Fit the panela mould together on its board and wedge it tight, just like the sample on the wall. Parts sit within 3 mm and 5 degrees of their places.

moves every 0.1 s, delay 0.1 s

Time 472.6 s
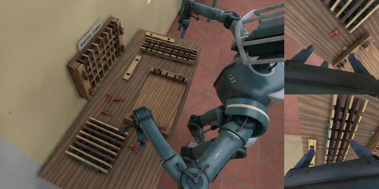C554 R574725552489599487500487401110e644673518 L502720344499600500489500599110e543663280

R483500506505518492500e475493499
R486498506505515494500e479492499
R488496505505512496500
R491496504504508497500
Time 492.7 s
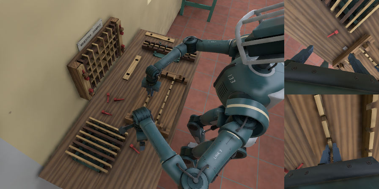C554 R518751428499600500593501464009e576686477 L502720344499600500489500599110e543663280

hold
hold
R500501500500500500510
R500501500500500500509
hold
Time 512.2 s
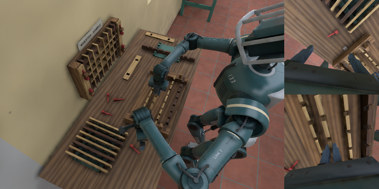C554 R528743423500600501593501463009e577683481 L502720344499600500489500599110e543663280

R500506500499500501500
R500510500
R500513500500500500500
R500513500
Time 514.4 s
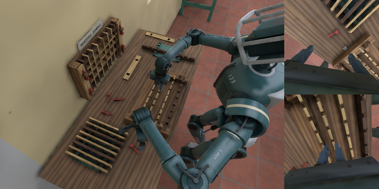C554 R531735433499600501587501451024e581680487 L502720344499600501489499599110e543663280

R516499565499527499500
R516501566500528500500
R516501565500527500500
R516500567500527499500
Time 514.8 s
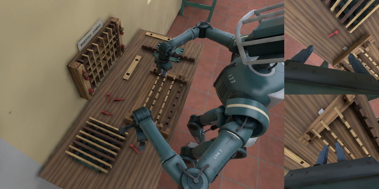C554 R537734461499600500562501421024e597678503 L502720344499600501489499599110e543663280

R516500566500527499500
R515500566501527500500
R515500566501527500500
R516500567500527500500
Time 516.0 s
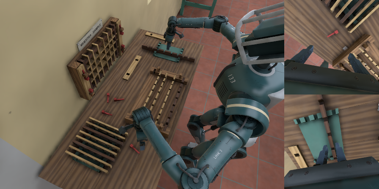C554 R553742532501600500465500406024e627676516 L502720344499600500489500599110e543663280

hold
hold
hold
R500511500e497499500
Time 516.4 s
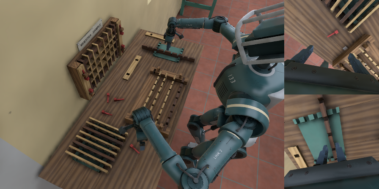C554 R553743532500600500465500406024e627677516 L502720344499600500489500599110e543663280

R500523500e498504498
R500528500
R500526499
R501516500
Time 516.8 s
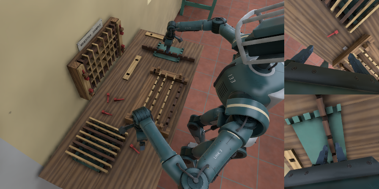C554 R553751532500600500466500406024e625679515 L502720344499600500489499599110e543663280

hold
hold
R500500500500500500476
hold
hold
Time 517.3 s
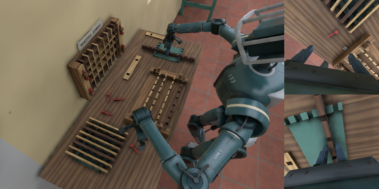C554 R553754532500600500466500406024e625680515 L502720344499600500489500599110e543663280

hold
hold
hold
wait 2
R500485500
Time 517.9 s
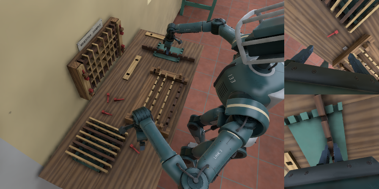C554 R553754532500600500466500406013e625680515 L502720344499600500489500599110e543663280

R500468500
R499450499
R498443496500498500500
R491446482500492500500
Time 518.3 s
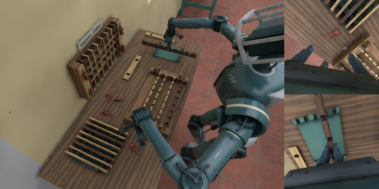C554 R553740532500600501466501406013e627676516 L502720344499600500489500599110e543663280

R484458465500485499500
R477477451500478499500
R473491444500475499500
R473499442499474499500
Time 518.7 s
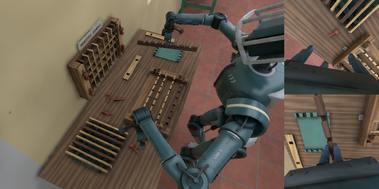C554 R546725517501600501489501401013e623671516 L502720344499600500489500599110e543663280

R472500441499474500500
R472500441500474500500e465500486
R472500441500474500500e463499483
R473499441500473500500
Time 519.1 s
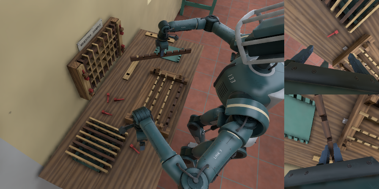C554 R535725492501600501527501404013e610673511 L502720344499600500489500599110e543663280

R473500442500474499500
R473499442500474499500
R472499442500474500500
R472499441500474500500
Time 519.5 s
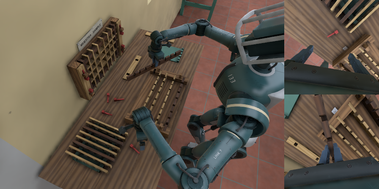C554 R524725467502600502561500421013e593673501 L502720344499600500489500599110e543663280

R473500442500474500500
R473501443500474500500
R474504445500476501500
R480514457500481501500
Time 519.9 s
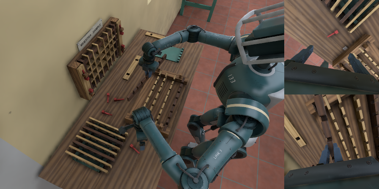C554 R512725443502600503586500449013e578672485 L502720344499600500489500599110e543663280

R487525472500488501500
R494531487500494500500
R498529496
R500518500
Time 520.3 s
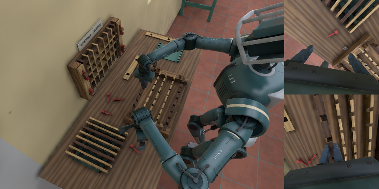C554 R508735433501600504593500464013e571676472 L502720344499600500489500599110e543663280

hold
R500500500
hold
R500500500
R500503500
R500506500
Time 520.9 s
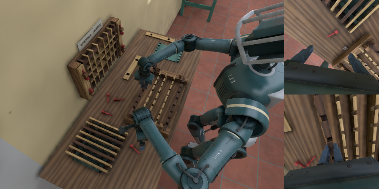C554 R508739433501600503593500463013e571678471 L502720344499600500489500599110e543663280

R500505500
R500503500
hold
R501502500500500500500
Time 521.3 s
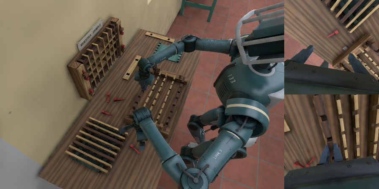C554 R508741433501600503593500464013e571679471 L502720344499600500489500599110e543663280

R500503498
R499504496
R498503496499500501500
R499502499
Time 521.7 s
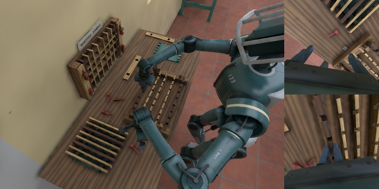C554 R508742432501600503593500464013e571679470 L502720344499600500489500599110e543663280

R499501499498500501500
R499501499
R500500499
R500500499
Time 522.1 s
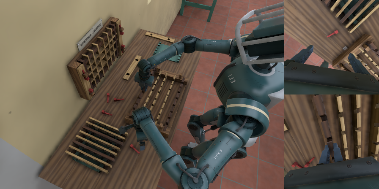C554 R508743432500600502593500464013e572680471 L502720344499600500489500599110e543663280

R500503499
R500506500499500500500
R500509500
R500512500
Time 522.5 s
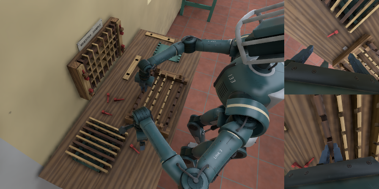C554 R508744432500600501593500464013e572681471 L502720344499600500489500599110e543663280

R500513500
R500512500
R500509500
R500507500
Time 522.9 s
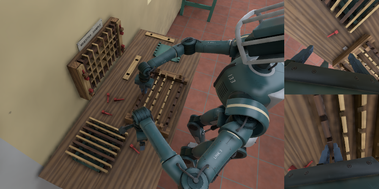C554 R508749432500600500593500464013e572683470 L502720344499600500489500599110e543663280

hold
hold
R500501500500500500510
R500501500500500500509
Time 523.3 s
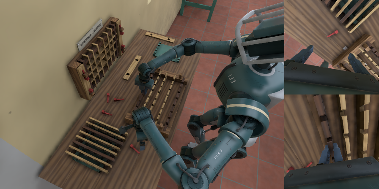C554 R508751432500600500593500464013e572684470 L502720344499600500489500599110e543663280

hold
hold
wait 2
R500483500
R502466503
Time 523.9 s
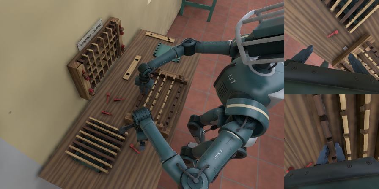C554 R508751432500600500593500464022e572684470 L502720344499600500489500599110e543663280

R511455514
R523457527
R535467541
R542480549
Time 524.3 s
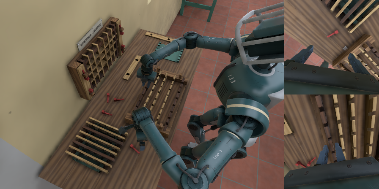C554 R512735437499600501593501464022e575677480 L502720344499600501489499599110e543663280

R546489553
R546490553
R546490553
R545490552
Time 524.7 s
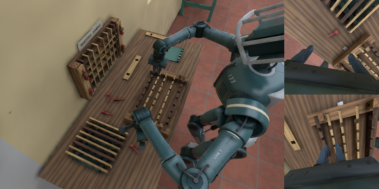C554 R530729458499600501593501464022e593674501 L502720344499600501489499599110e543663280

R546490553
R547490554
R546490553
R544490551
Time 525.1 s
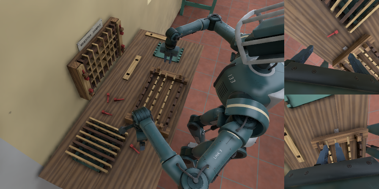C554 R548724480499600501593501464022e617671514 L502720344499600501489499599110e543663280

R537492542
R528494533
R516497518
hold
